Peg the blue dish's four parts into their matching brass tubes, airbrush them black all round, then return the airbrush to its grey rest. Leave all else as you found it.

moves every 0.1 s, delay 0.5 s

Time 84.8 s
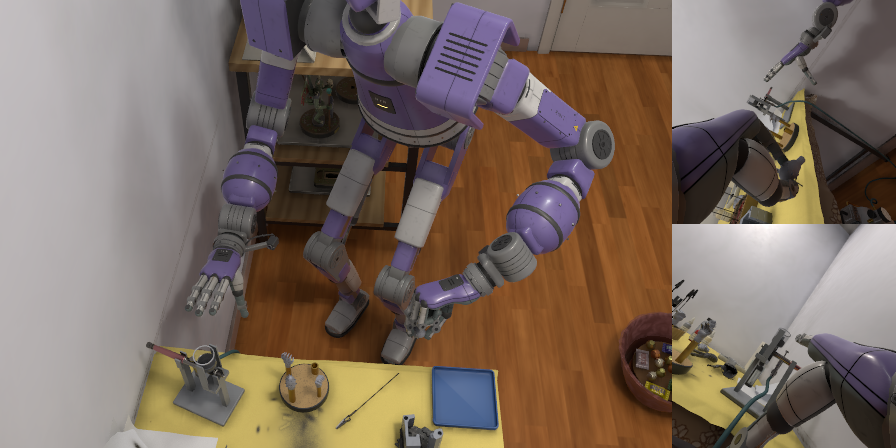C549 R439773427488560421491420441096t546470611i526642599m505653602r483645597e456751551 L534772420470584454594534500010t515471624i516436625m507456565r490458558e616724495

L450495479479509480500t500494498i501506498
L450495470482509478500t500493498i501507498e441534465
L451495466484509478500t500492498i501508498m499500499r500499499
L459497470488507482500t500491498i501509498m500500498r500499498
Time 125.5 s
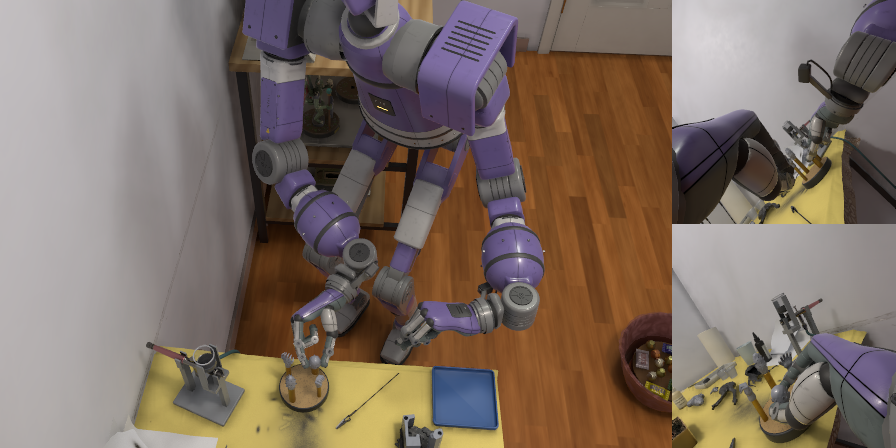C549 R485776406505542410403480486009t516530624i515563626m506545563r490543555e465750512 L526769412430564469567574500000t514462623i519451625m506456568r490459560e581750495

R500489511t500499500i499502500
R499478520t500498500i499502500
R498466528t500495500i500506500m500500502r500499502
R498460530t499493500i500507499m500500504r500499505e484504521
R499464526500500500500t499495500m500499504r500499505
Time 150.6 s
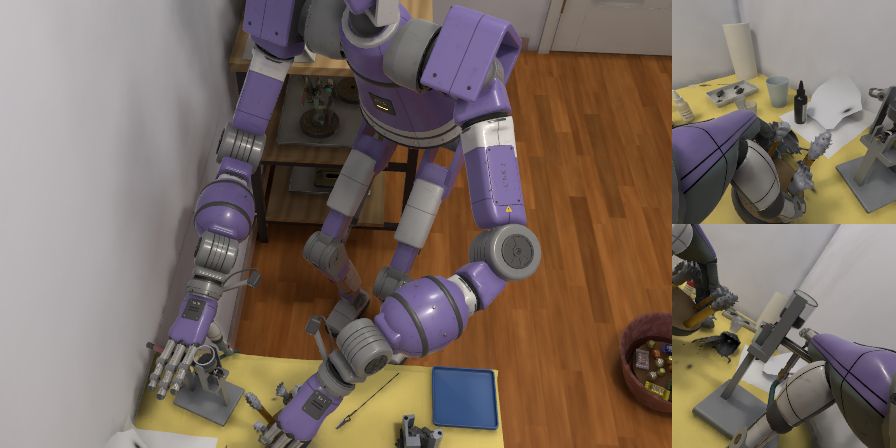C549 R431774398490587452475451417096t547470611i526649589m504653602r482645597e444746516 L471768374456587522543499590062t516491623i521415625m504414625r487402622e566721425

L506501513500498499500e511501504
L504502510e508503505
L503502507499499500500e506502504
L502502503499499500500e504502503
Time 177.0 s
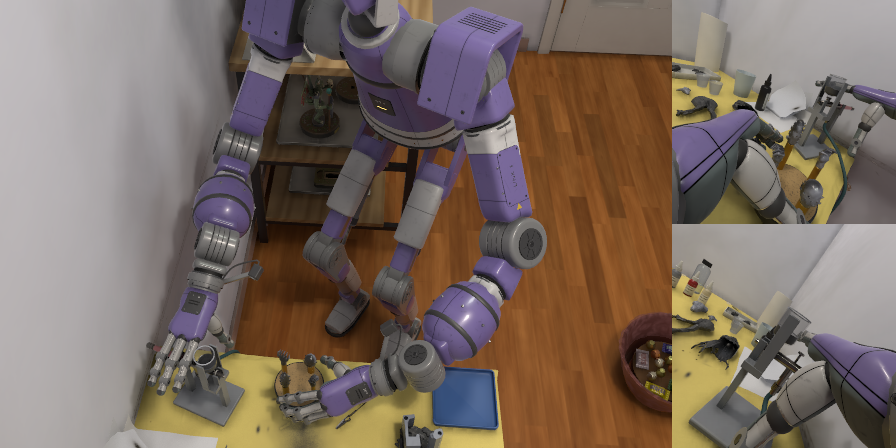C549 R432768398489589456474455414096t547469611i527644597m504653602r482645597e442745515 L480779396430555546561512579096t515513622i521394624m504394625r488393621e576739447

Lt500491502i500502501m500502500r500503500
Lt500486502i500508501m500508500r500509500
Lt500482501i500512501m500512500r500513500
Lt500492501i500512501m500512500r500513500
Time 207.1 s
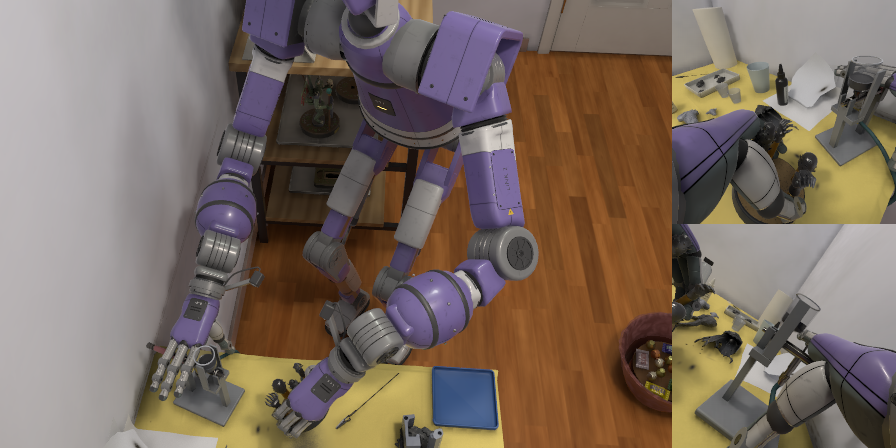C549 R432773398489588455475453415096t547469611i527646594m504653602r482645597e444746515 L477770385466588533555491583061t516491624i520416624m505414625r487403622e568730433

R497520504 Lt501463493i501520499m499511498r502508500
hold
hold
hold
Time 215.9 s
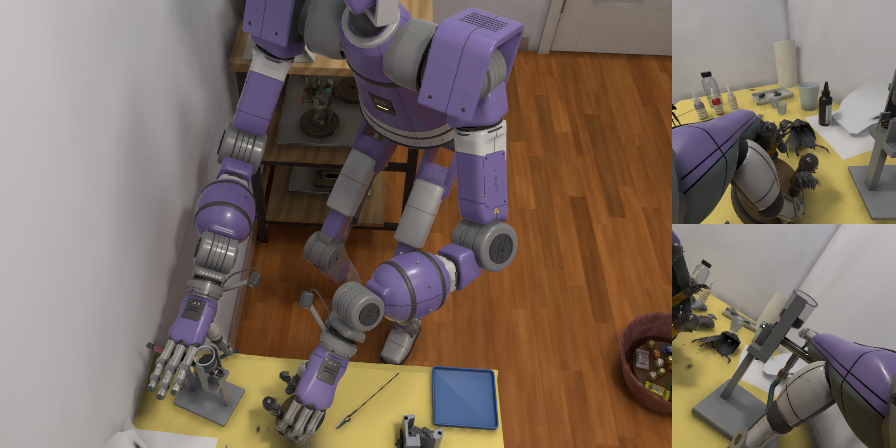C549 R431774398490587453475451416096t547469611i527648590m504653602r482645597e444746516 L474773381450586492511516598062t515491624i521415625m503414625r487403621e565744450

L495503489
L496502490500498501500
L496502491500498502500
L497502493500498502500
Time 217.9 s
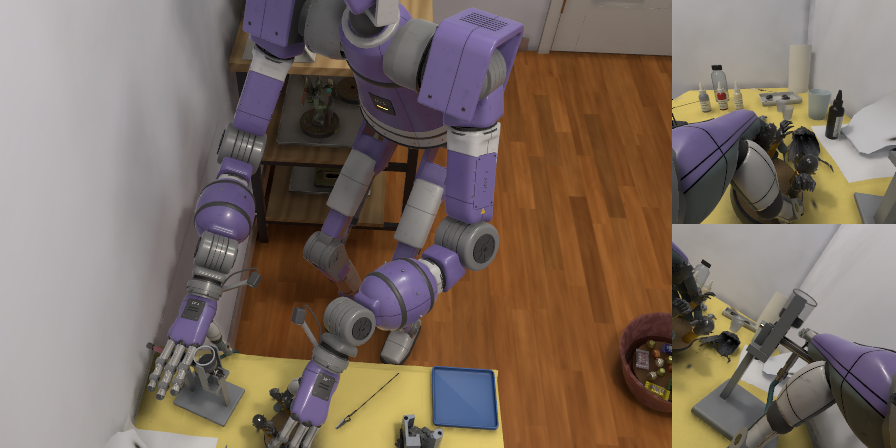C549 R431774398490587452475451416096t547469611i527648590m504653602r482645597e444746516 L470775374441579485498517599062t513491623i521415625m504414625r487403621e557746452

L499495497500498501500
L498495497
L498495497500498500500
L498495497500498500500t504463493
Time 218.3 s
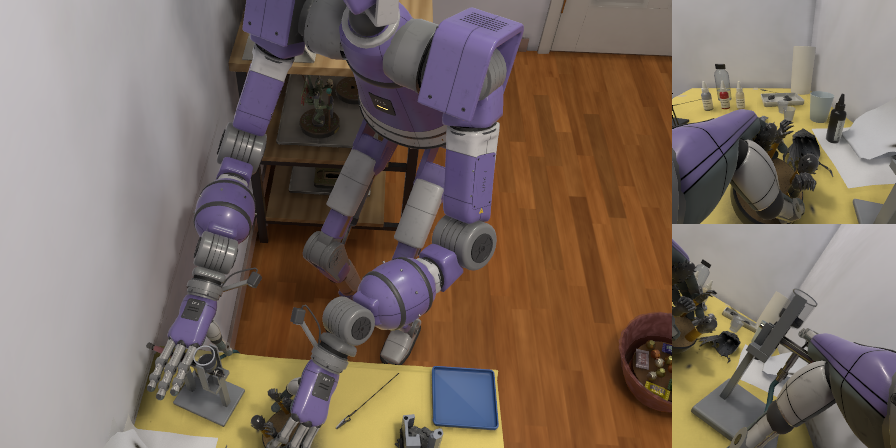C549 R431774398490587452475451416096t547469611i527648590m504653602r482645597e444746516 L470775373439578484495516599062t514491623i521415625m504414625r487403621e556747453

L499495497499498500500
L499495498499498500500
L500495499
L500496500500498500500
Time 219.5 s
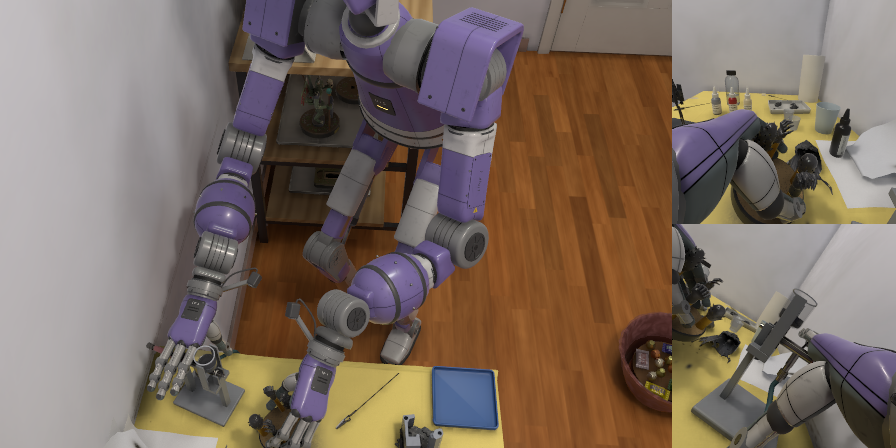C549 R431774398490587452475451416096t547469611i527648590m504653602r482645597e444746516 L469769372439576478486518597062t515491623i521415625m504414625r487403621e553748455

L504496508499499499500
L503495507499498499500
L503495505
L502496504500498499500
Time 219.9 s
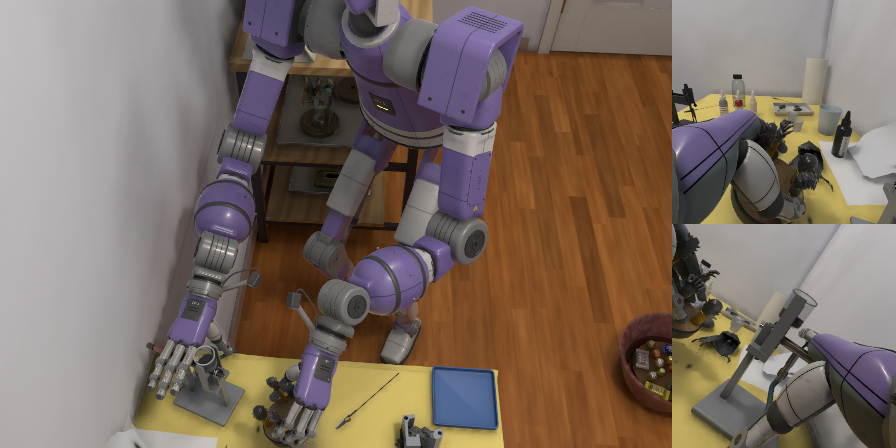C549 R431774398490587452475451416096t547469611i527648590m504653602r482645597e444746516 L471767376440576475484519597062t516491623i521415625m504414625r487404621e554749459

L501498502499498499500
L500498502
L500499501500499500500
hold
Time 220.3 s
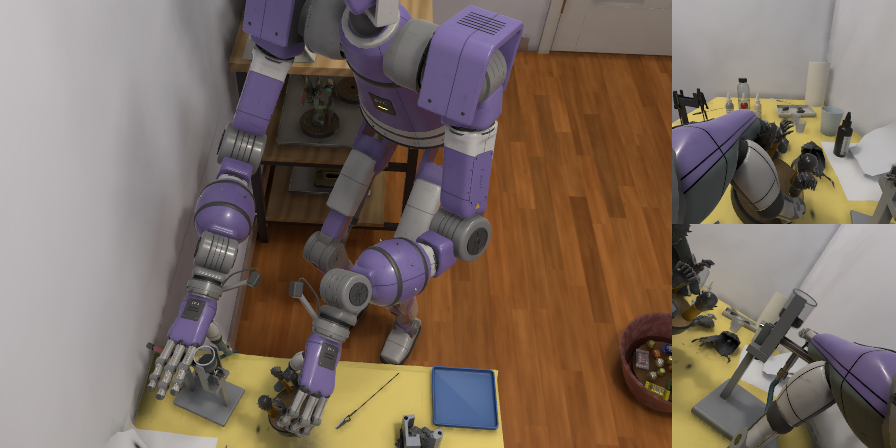C549 R431774398490587452475451416096t547469611i527648590m504653602r482645597e444746516 L473765379441576472482521596062t516491623i521415625m504414625r487404621e555750462

hold
L499499499500499499500
L499499500499498500500
L499500500e501500501
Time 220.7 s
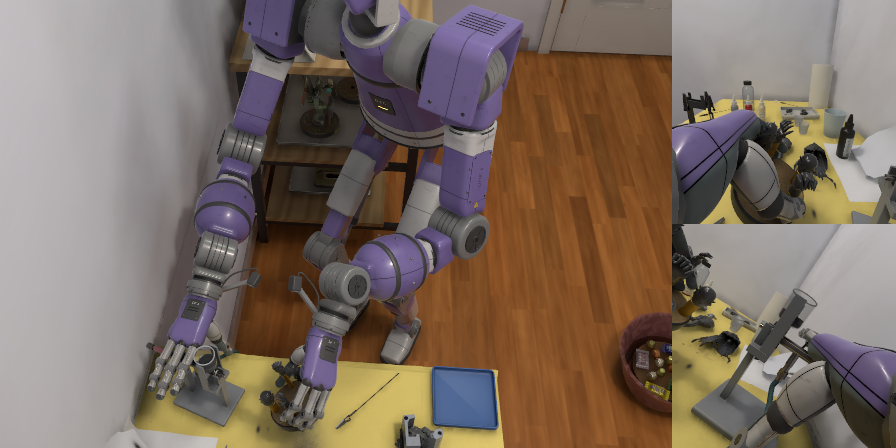C549 R431774398490587452475451416096t547469611i527648590m504653602r482645597e444746516 L474764381442576470479522595062t516491623i521415625m504414625r487404621e555751464

L500502500500498501500e504499498
L500502499501498502500e504499496
L499502499501498502500e503499497
L499502500501498502500e501500500
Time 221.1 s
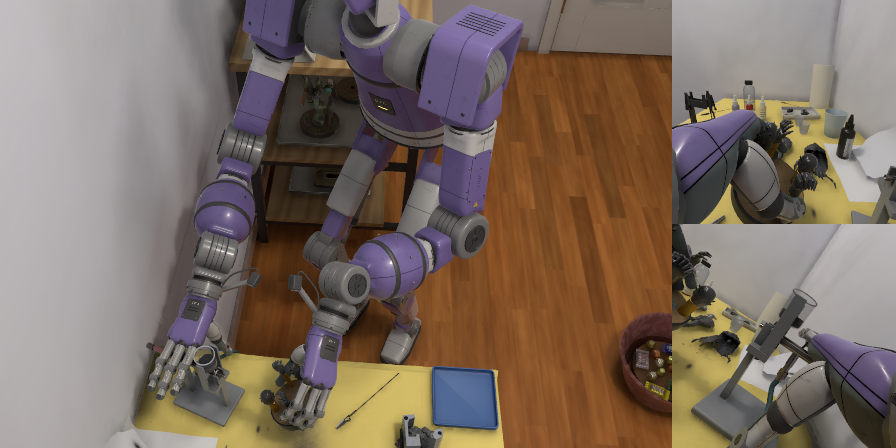C549 R431774398490587452475451416096t547469611i527648590m504653602r482645597e444746516 L474764381443576469478522595062t516491623i521415625m504414625r487404621e554751464

L499503500501498503500e500501503
L499504500501498503500
L499504499501498503500
L499505499501498503500e500500502
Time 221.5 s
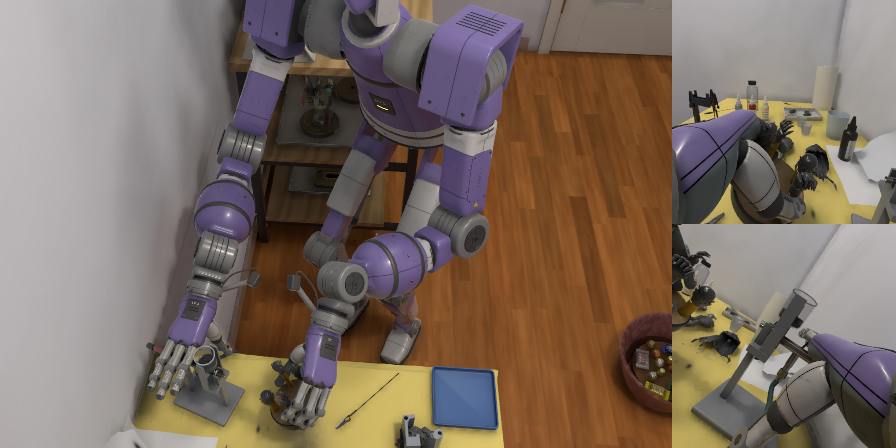C549 R431774398490587452475451416096t547469611i527648590m504653602r482645597e444746516 L474765381442574467475522594062t516491623i521415625m504414625r487404621e555751464

L499505499501498503500e503499499
L498505499501498503500e503499497
L498505498502498503500e502499497
L497505497502498504500e500500498
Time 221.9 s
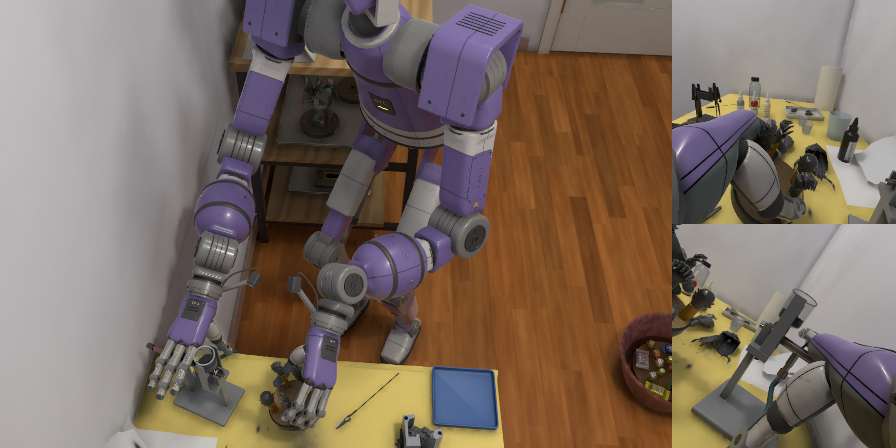C549 R431774398490587452475451416096t547469611i527648590m504653602r482645597e444746516 L473766381439572466471520594062t516491623i521415625m504414625r487404621e555752465

L497504496502499504500
L496504495501499503500
L495503492501498503500e496498494
L494504490502498503500e496496490
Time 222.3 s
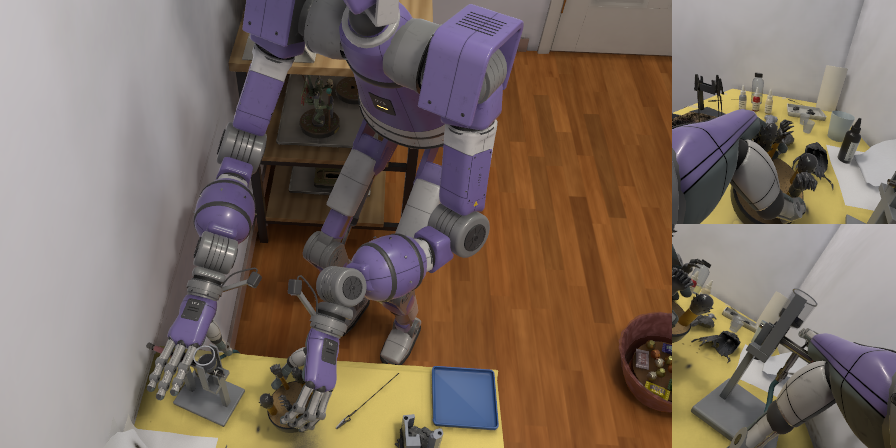C549 R431774398490587452475451416096t547469611i527648590m504653602r482645597e444746516 L473768381437569465468517593062t516491623i521415625m504414625r487404621e555751465

L494502488502498503500e496495488
L494502488501498503500e494497491
R500519503 L494501487501498503500e492497493
L494500488502498503500e492497492
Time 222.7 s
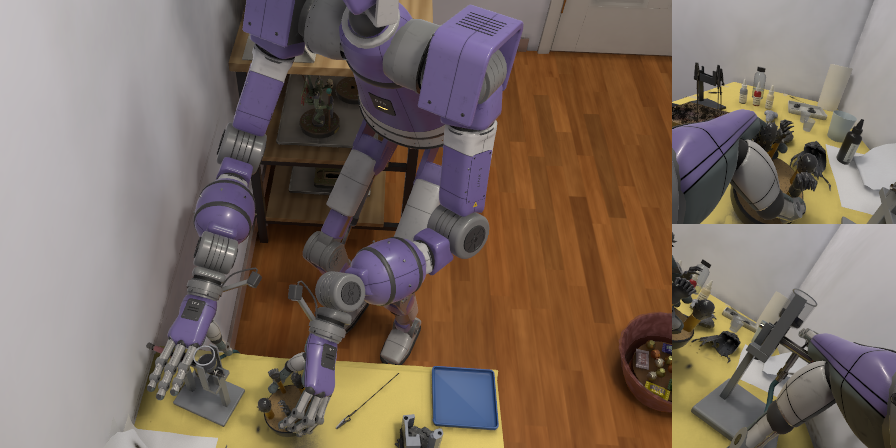C549 R431774398490587452475452416096t547469611i527648590m504653602r482645597e444746516 L471770380434566466465513593062t516491623i521415625m504414625r487404621e555751464

L494498489501498503500e495495490
L496498491501498502500e498496490
L497496493501498502500e499496491
L497494496502498502500e499497495
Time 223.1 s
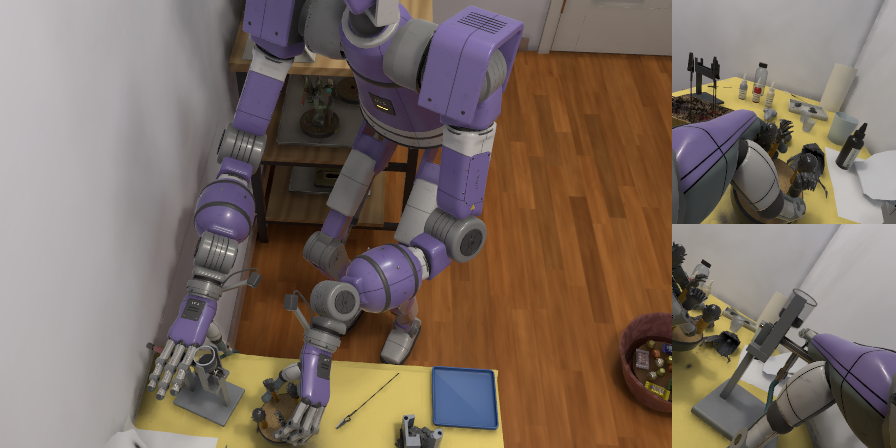C549 R431774398490587452475451416096t547469611i527648590m504653602r482645597e444746516 L469771376431564465462510592062t516491623i521415625m504414625r487404621e553750460

L498494498501498502500e498499498
L499493499
L501493502501498501500
L502492504501498501500
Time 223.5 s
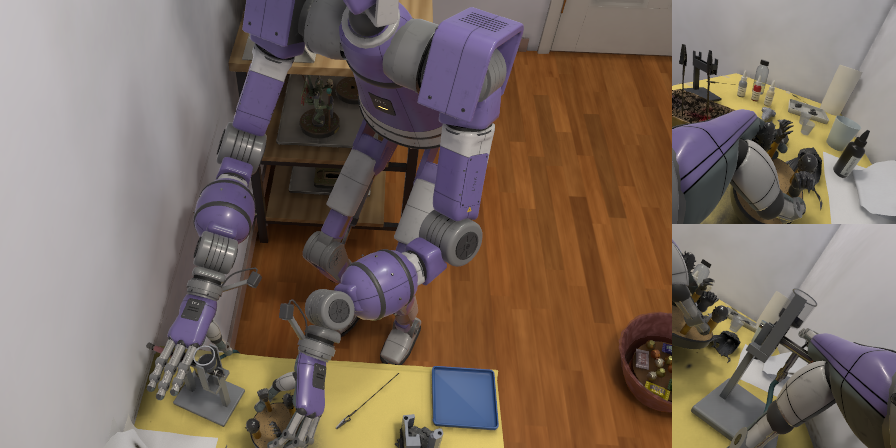C549 R431774398490587453475452416096t547469611i527648590m504653602r482645597e444746516 L467771371430561464459507591062t516491623i521415625m504414625r487403621e550748457

L503493508501498501500
L504494510
L505494512500499500500
L506494513500498500500
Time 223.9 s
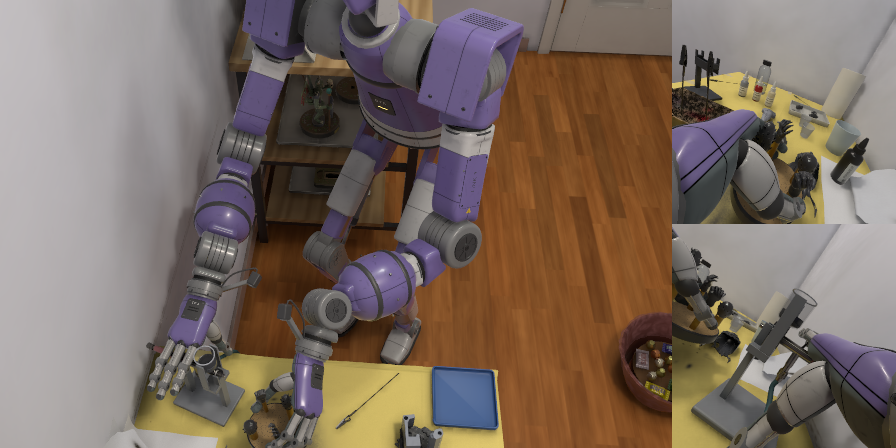C549 R431774398490587453475452416096t547469611i527648590m504653602r482645597e444746516 L466769371429559463457504590062t516491623i521415625m504414625r487403621e550748456

L506494513
L505494512500498499500
L505494510500498499500
L503495508
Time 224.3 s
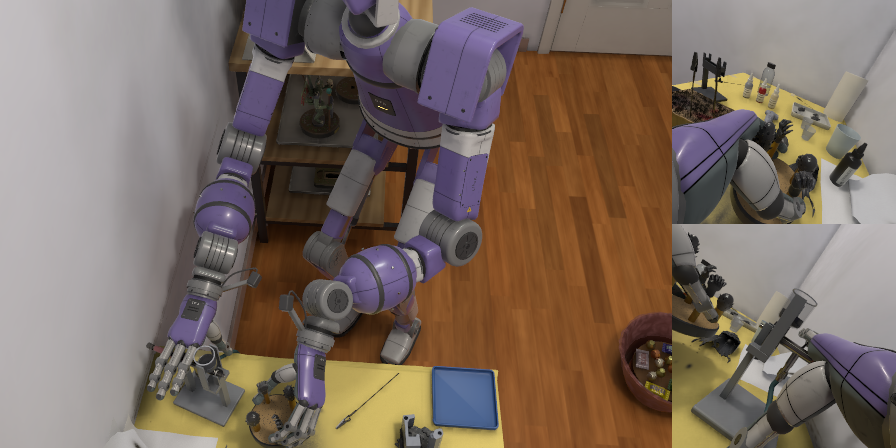C549 R431774398490587453475452416096t547469611i527648590m504653602r482645597e444746516 L467766373429559461454503589062t516491623i521415625m504414625r487403621e550749458

L502497505500499500500t502463493m500511497r501508501
L501498502
hold
hold
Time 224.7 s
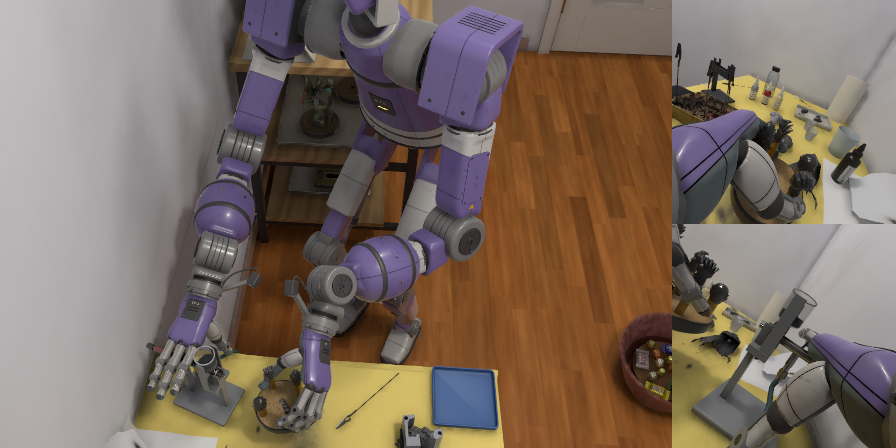C549 R431774398490587453475452416096t547469611i527648590m504653602r482645597e444746516 L470763379430558459452503588062t515491623i521415625m504414625r487403621e553751462

hold
L500499501501499500500e503498495
L500498502e504498493
L500498501500498500500e504498493
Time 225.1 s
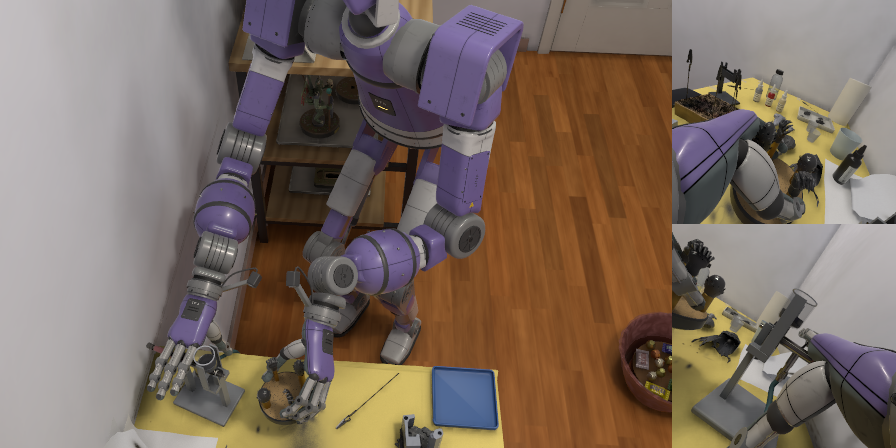C549 R431774398490587453475452416096t547469611i527648590m504653602r482645597e444746516 L471761382430558458450503587061t515491623i521415625m504414625r487403621e553752465

L500499500e502498495
L500499500500498499500e500498497
L500499499
hold
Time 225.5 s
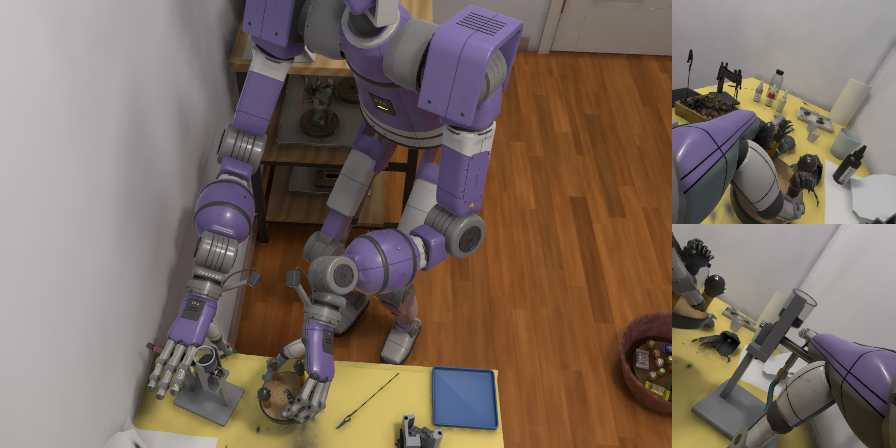C549 R431774398490587453475452416096t547469611i527648590m504653602r482645597e444746516 L471761382430558458450503587061t515491623i521415625m504414625r487403621e554751464

L500500499501499500500
L500500499501498500500
L500500499500498500500
L499501499500498499500
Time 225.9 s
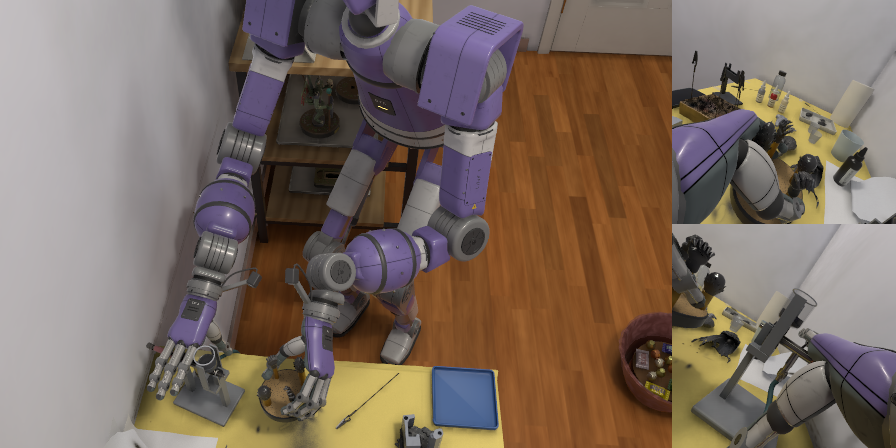C549 R431774398490587453475452416096t547469611i527648590m504653602r482645597e444746516 L471761383431558456448503585061t515491623i521415625m504414625r487403621e555751462

L499503499
L499504499500498500500
L499505498
L499506498500499500500e500500498
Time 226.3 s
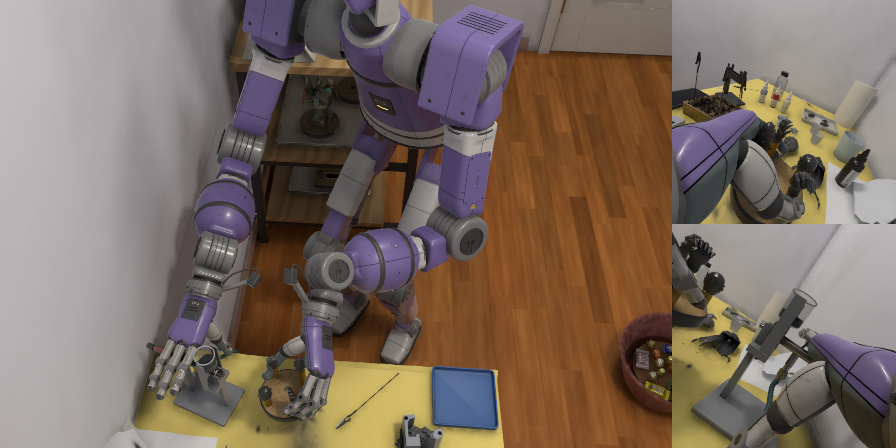C549 R431774398490587453475452416096t547469611i527648590m504653602r482645597e444746516 L472761382432558455446502584061t515491623i521415625m504414625r487403621e554751462

L499507497500499499500t504463493e501498494
L499508497500498499500e501497493
L499508496500498498500e500497493
L499509496e498498495
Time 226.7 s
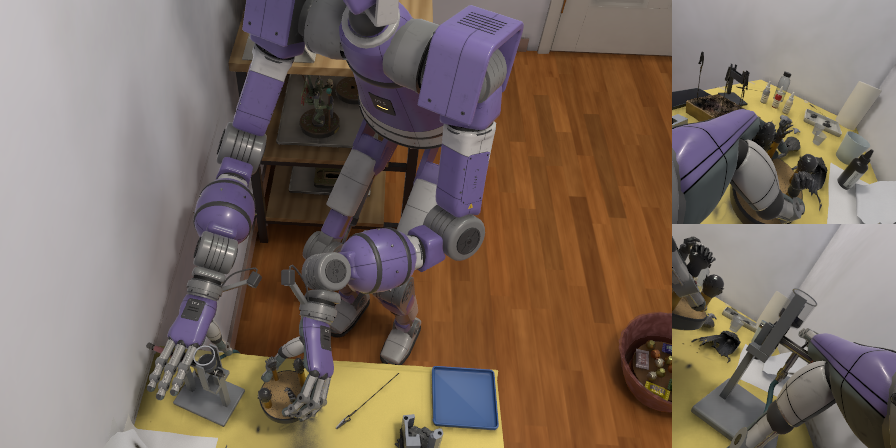C549 R431774398490587453475452416096t547469611i527648590m504653602r482645597e444746516 L471762382434559454445503583061t515491623i521415625m504414625r487403621e552751463

L498508495500499498500e496499497
L498506495499499498500e494499498
L497505494499498497500e494499497
L497504492499498497500e494497493
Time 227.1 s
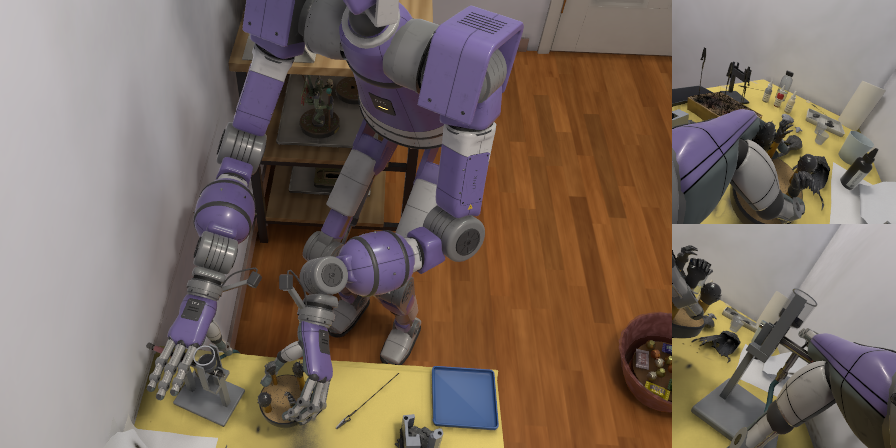C549 R431774398490587453475452416096t547469611i527648590m504653602r482645597e444746516 L471765381435558451442504582061t515491623i521415625m504414625r487403621e552750462

L496504490499499497500e495496490
L496502489499499497500e495494488
L496502489499499498500e494494488
L496500489499499498500e493495490
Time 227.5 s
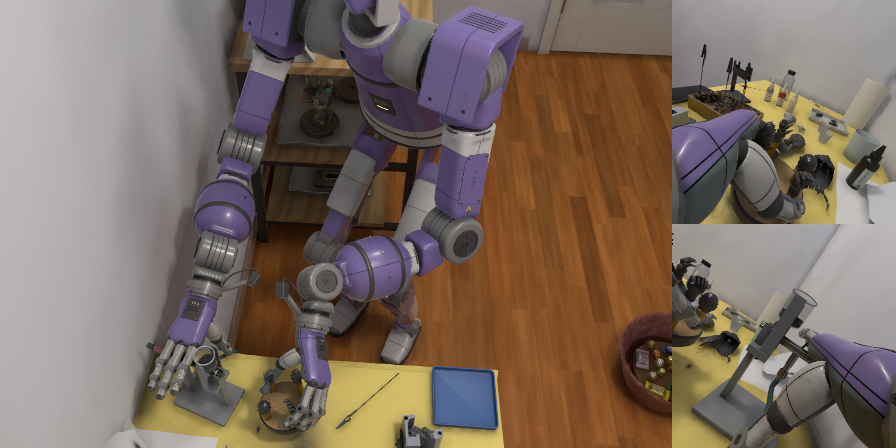C549 R431774398490587453475452416096t547469611i527648590m504653602r482645597e444746516 L471768380437559450441506581061t515491623i521415625m504414625r487403621e551750460

L496500489500499498500e492496492
L495499490500499499500e491496494
L496499493500498499500e493497496
L497498494
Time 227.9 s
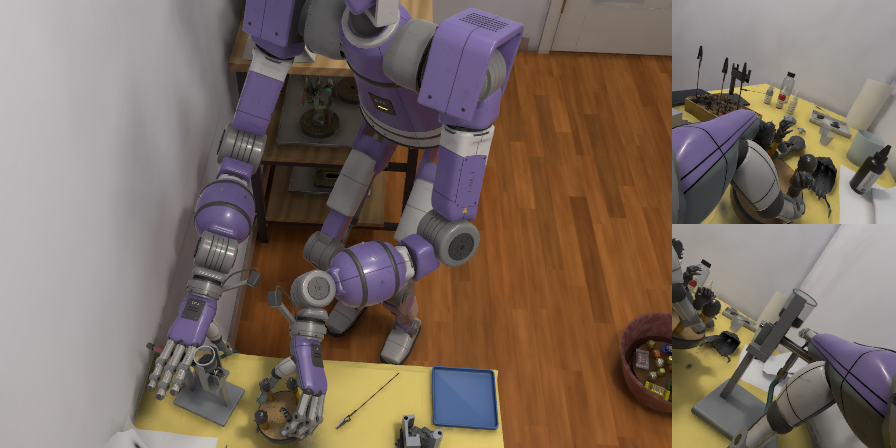C549 R431774398490587453475452416096t547469611i527648590m504653602r482645597e444746516 L469770376440561448440509579061t515491623i521415625m504414625r487403621e549748457

L498498496501499500500
L499498496501499501500
L498498497
L498499498500499501500
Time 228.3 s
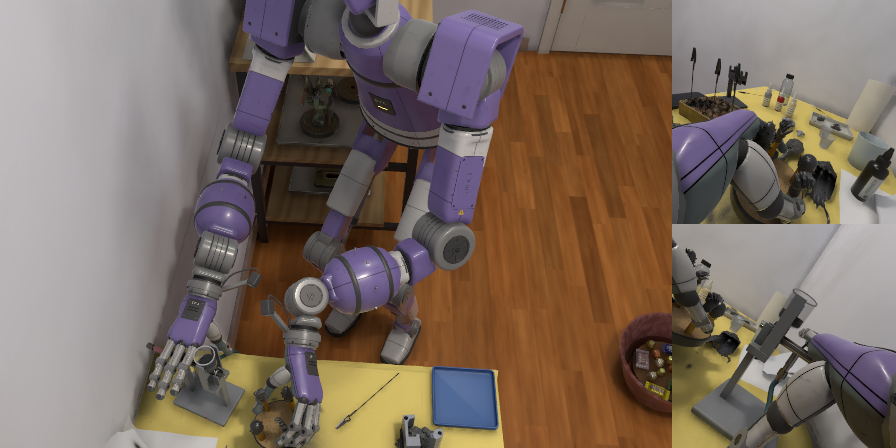C549 R431774398490587453474452416096t547469611i527648590m504653602r482645597e444746516 L468770372442561446439511578061t515491623i521415625m504414625r487403621e546746453

L498499499501499502500
L499500499501498502500
L499500499501499502500
hold
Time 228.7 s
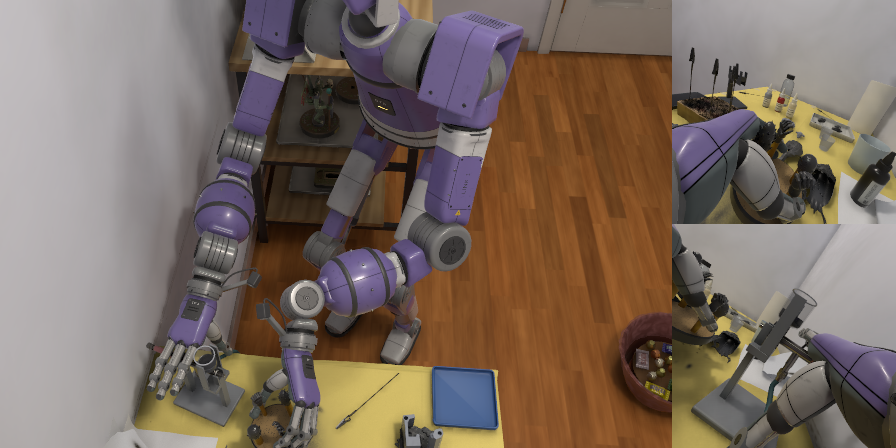C549 R431774398490587453474452416096t547469611i527648590m504653602r482645597e444746516 L467770370443561445437511577061t515491623i521415625m504414625r487403621e544746452

hold
hold
L500499499501499500500
L500499500501499501500
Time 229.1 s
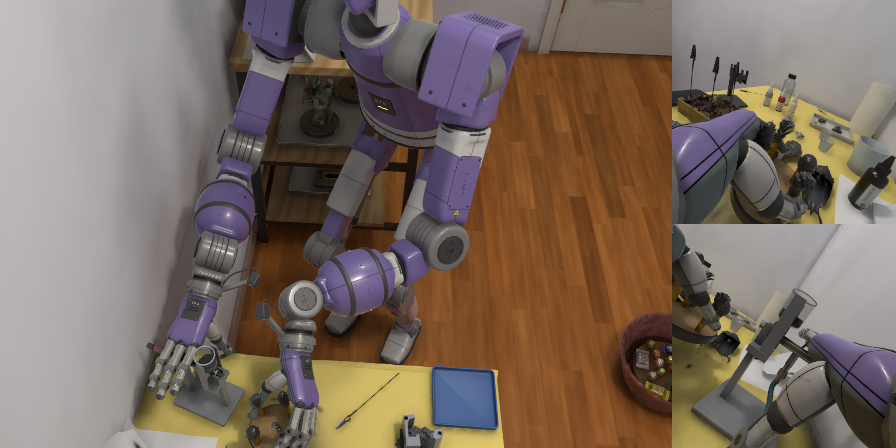C549 R431774398490587453475452416096t547469611i527648590m504653602r482645597e444746516 L467769370442560444435509576061t515491623i521415625m504414625r487403621e543746453

L500498501501499502500
L500499502501499502500
L500497502501499501500
L501497503501499501500
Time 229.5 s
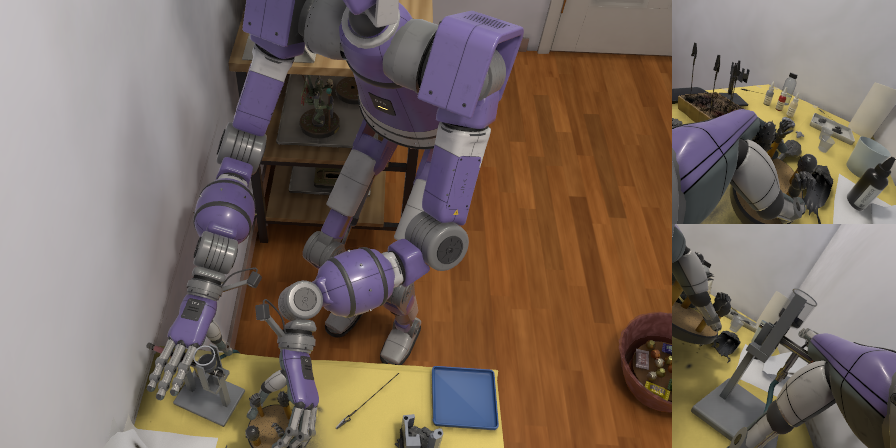C549 R431774398490587453475452416096t547469611i527648590m504653602r482645597e444746516 L466769370442559444435508576061t515491623i521415625m504414625r487403621e543746453

L502496505501499501500e504501501
L503496508e507500499
L504494510500499500500t504463493r502507500e509500498
L505495511e509501499
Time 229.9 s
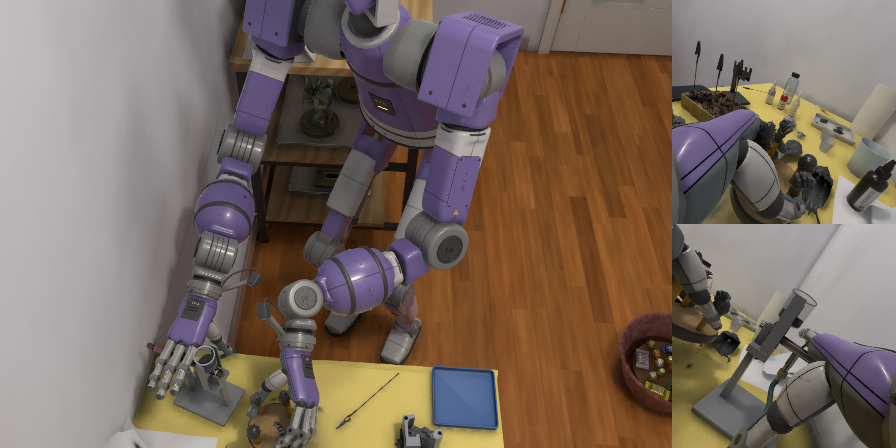C549 R431774398490587453475452416096t547469611i527648590m504653602r482645597e444746516 L467769370441558444434505575061t515491623i521415625m504414625r487403621e543746453

L505495511501499500500e508502502
L505495511501499500500r501508501e507503504
L505494511e506503505
L504495511500499500500e505503505
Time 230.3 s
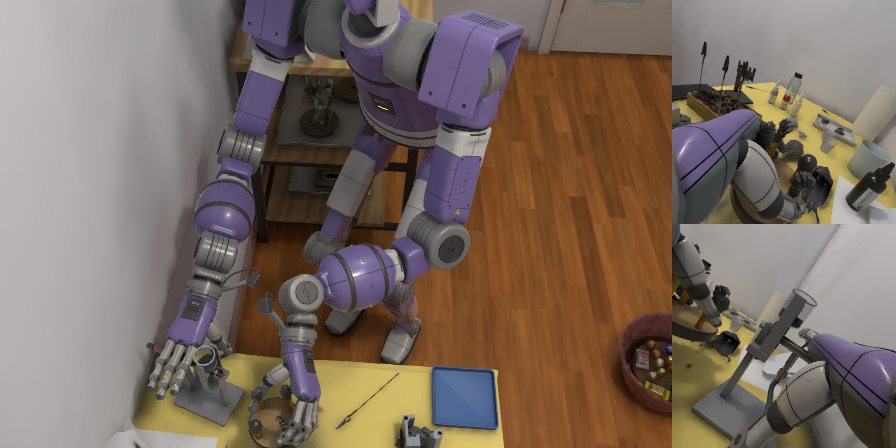C549 R431774398490587453475452416096t547469611i527648590m504653602r482645597e444746516 L467767372441558444433504574061t515491623i521415625m504414625r487403621e544746454

L503494508
L502495506
L502496503500499499500
L501498501
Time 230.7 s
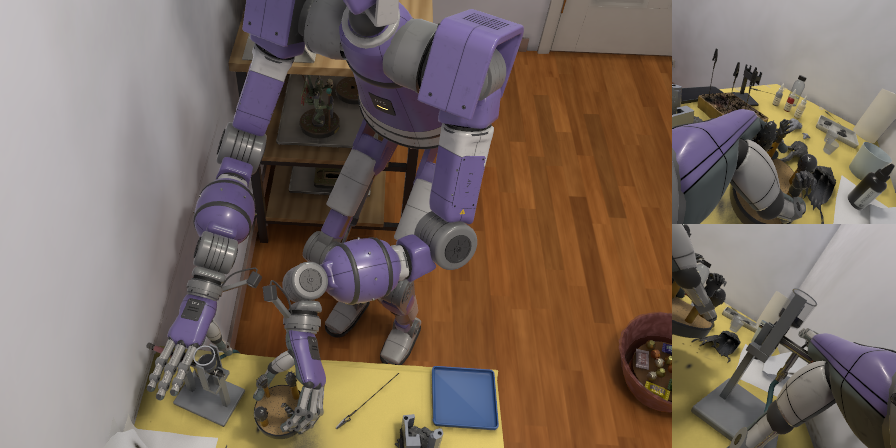C549 R431774398490587453474452416096t547469611i527648590m504653602r482645597e444746516 L470765377442558443432503573061t516491623i521415625m504415625r487403621e547747455

hold
L499500498
L498502496501499500500
L496504493
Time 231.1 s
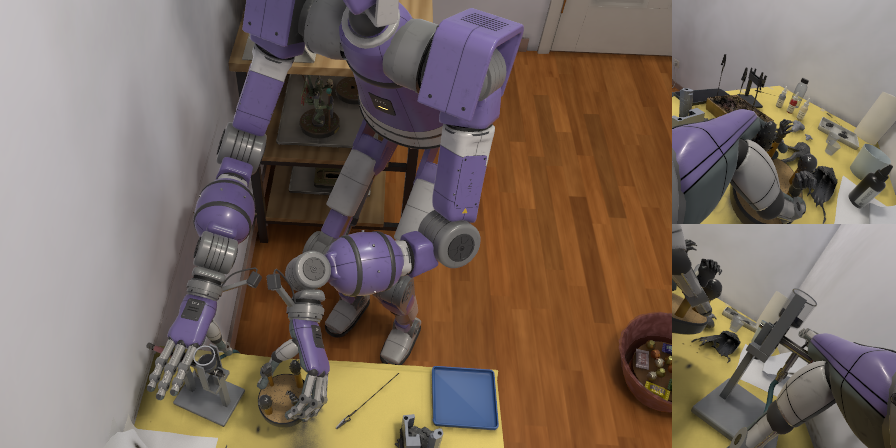C549 R431774398490587453474452416096t547469611i527648590m504653602r482645597e444746516 L471763381442558442431503572061t516491623i521415625m504415625r487403621e549748456

L495505491
L495504490
L495503489500499500500
L495502489
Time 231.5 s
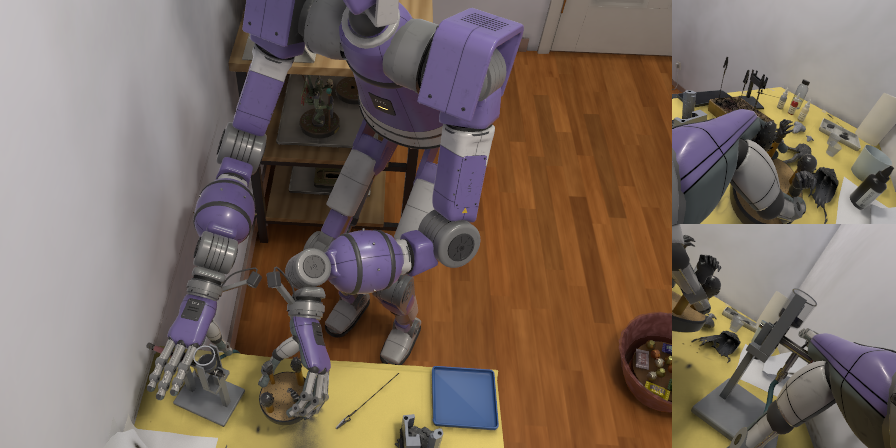C549 R431774398490587453474452416096t547469611i527648590m504653602r482645597e444746516 L472763382443558442430504572061t516491623i521415625m504415625r487403621e549748457

L496502489
L496501490
L496500492
L497499494
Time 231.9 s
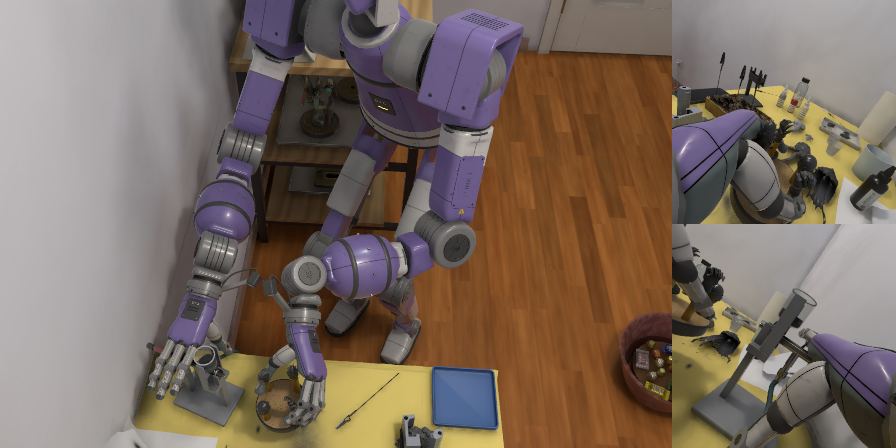C549 R431774398490587453474452416096t547469611i527648590m504653602r482645597e444746516 L470764378443558442430503571061t516491623i521415625m504415625r487403621e547748456

L498499496500499499500
L499499497
hold
L499500498
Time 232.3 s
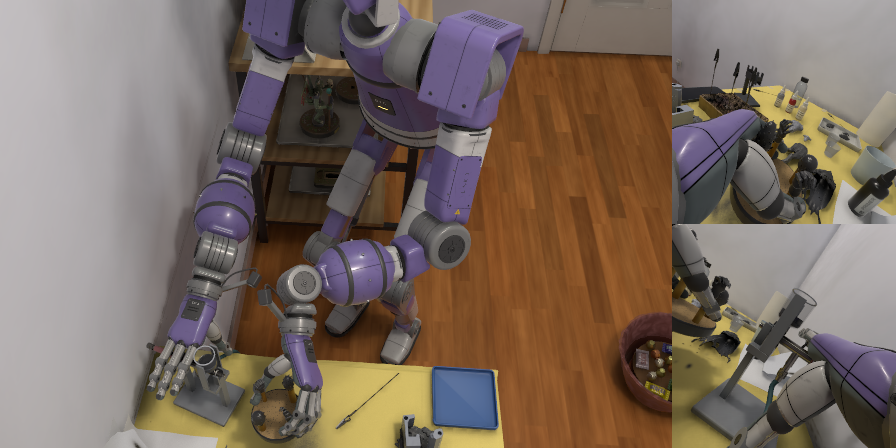C549 R431774398490587453474452416096t547469611i527648590m504653602r482645597e444746516 L469765375444558441429503571061t516491623i521415625m504415625r487403621e544746454

hold
hold
R501518502 L500500500
R502516502 L501501501
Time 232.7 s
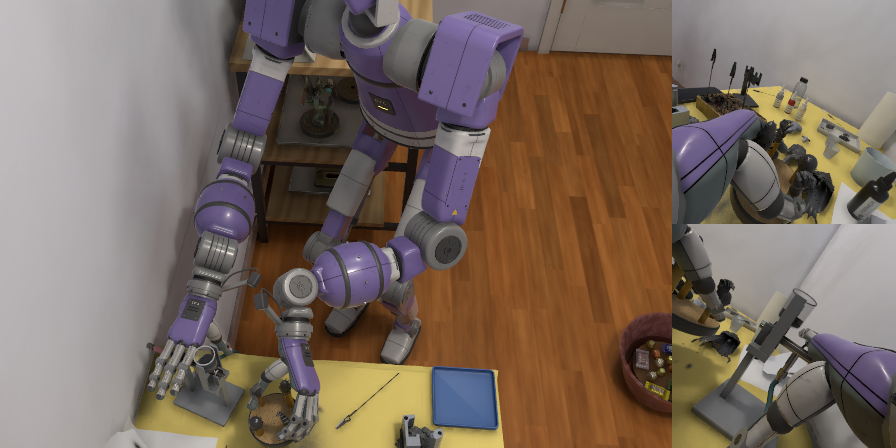C549 R431774398490587453474452416096t547469611i527648590m504653602r482645597e444746516 L467765372444558440429504570061t516491623i521415625m504415625r487403621e542746453

R502511502 L504508507501502500500
R502506502 L507516513501505501500e520506506
R501499501 L510523519501507502500t502463493e525508512
R501494501 L511524519501507502500e524509516
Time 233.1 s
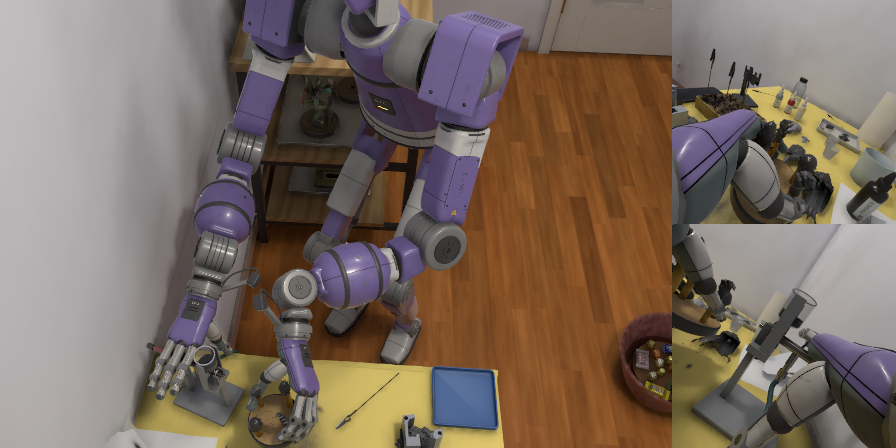C549 R431774398490587453474452416096t547469611i527648590m504653602r482645597e444746516 L467765372444558440429504570061t516491623i521415625m504415625r487403621e542745453

R500489501 L509521516501506501500e518507514
R501486500 L506516510501504500500e512504507
R501489499 L503512506e506501503
R501496500 L502511503
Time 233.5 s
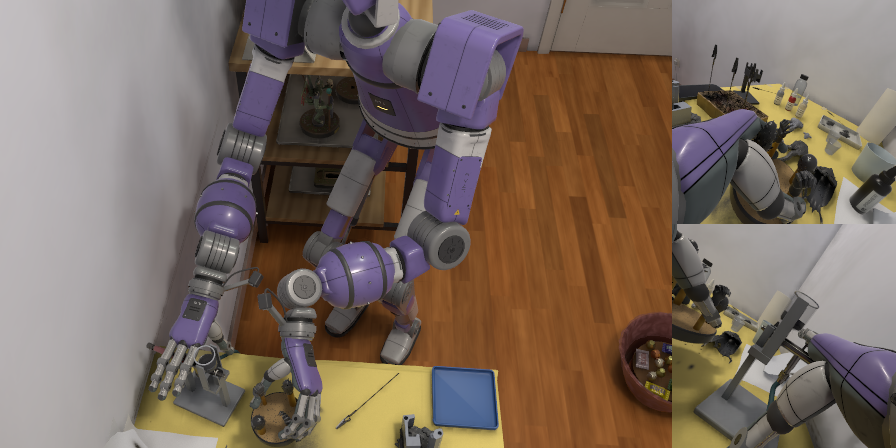C549 R432773398490588454475453416096t547469611i527648591m504653602r482645597e444746515 L468767374443558442430503571061t516491623i521415625m504415625r487403621e545747454

L500505501
hold
hold
L500502500500500500500t502472496i500516499m500508498r501506501
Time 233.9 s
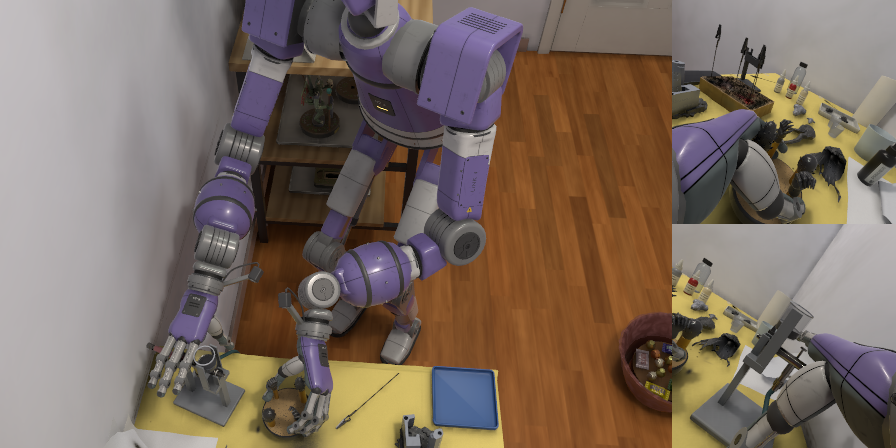C549 R432769398489589456475455415096t547469611i527644597m504653602r482645597e443745515 L472777381436557448437501578061t515491623i521415625m504415625r487403621e553750460

Lt501491500i500506500m500503500r500502500
Lt500501500i500499500m500499500r500499500
Li500498500r500498500
Lt500501500i500498500m500498500r500498500
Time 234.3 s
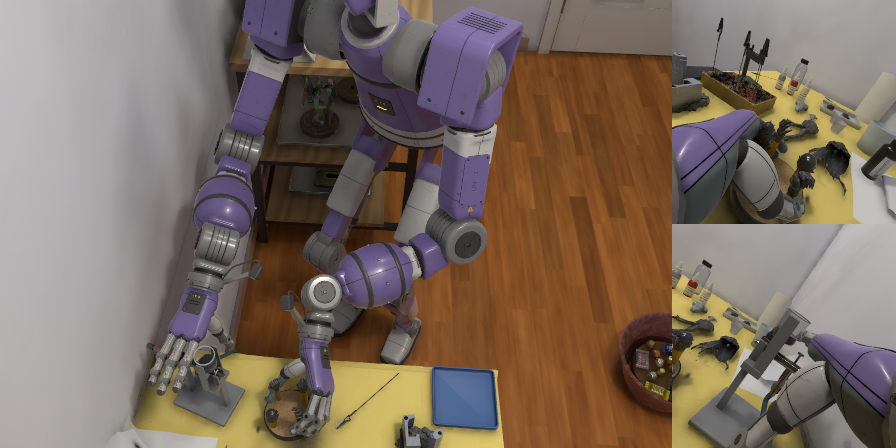C549 R433768398489589456475455415096t547469611i527644597m504653602r482645597e443745515 L472780382436557448437501578061t515491623i521415625m504415625r487403621e553750460

Lt500501500i500499500m500498500r500498500
Lt500506500i500496500m500494500r500495500
L500500500t500512500i500490500m499489500r500494500
Lt500517499i500486500m500485500r500494500
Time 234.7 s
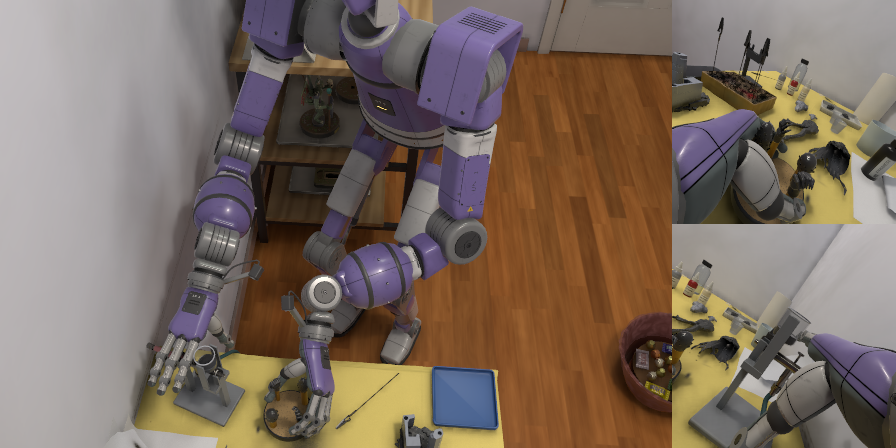C549 R433768398489589456475455415096t547469611i527644597m504653602r482645597e443745515 L472780382436557448437501578064t515493623i521414625m505414625r487402621e553750460

Lt500514499i500486499m500487500
Li500493499m500492500
Lt500502500i500497499
hold
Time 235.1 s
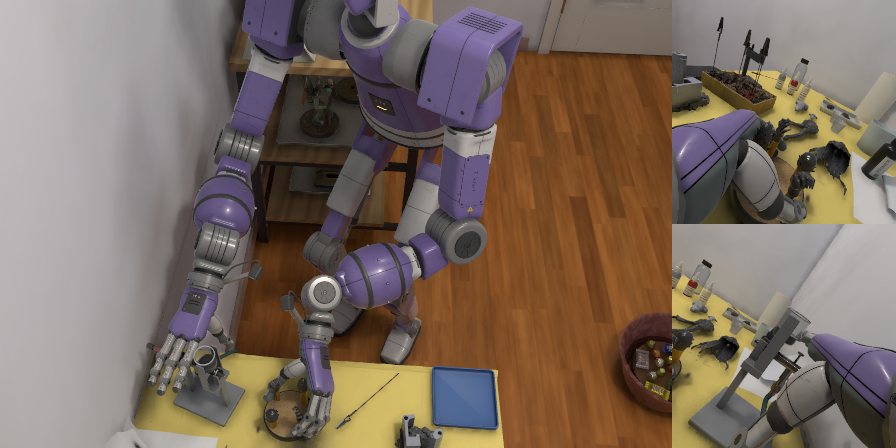C549 R433768398489589456475455415096t547469611i527644597m504653602r482645597e443745515 L472780382436557448437501578070t515495623i521411625m505411625r487399621e553750460

Li500499500
hold
hold
hold
